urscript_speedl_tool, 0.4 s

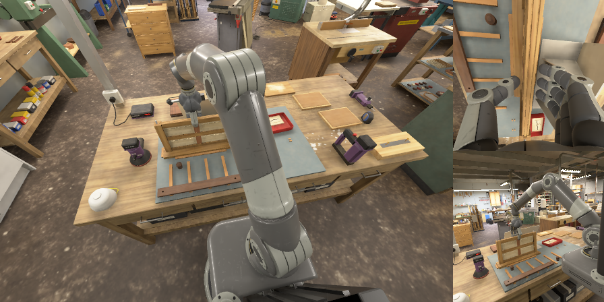R -163 603 652, -1 100 8, -21 -8 97, 34, tips 0 -29 176, 30 28 178, 0 28 178, -30 28 179. Base. Head -11 53. Camera 847, 0 80 60, 100 0 0

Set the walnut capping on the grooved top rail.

speedl(in_tool([0.001, 0.000, -0.029, 0.00, 0.00, 0.00]), a=5)
rq_move(193)
set_thumb([0.000, 0.000, 0.000])
set_index([0.000, 0.000, 0.000])
set_middle([0.000, 0.000, 0.000])
set_ring([0.000, -0.002, -0.002])
set_base([0.000, 0.000, 0.000])
set_head([0.00, 0.00])
